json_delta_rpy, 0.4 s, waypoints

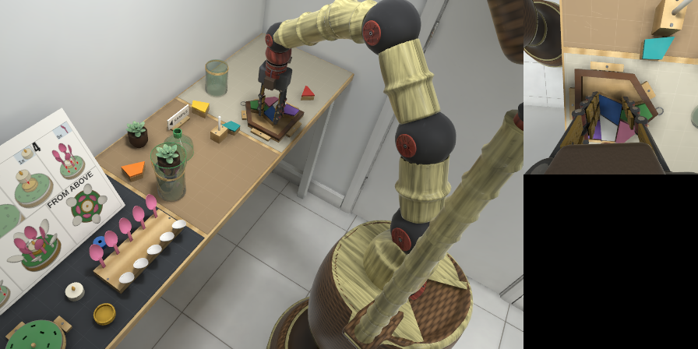R 643 -113 42, -1 0 -100, 92 39 -1, 45. Camera -65 672 950, 44 -49 -76, -66 -75 10

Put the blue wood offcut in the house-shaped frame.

{"arm": {"position": {"x": -0.2, "y": -0.5, "z": -0.6}, "rotation": {"roll": -0.1, "pitch": -0.1, "yaw": 0.0}, "grip": 0.46}}
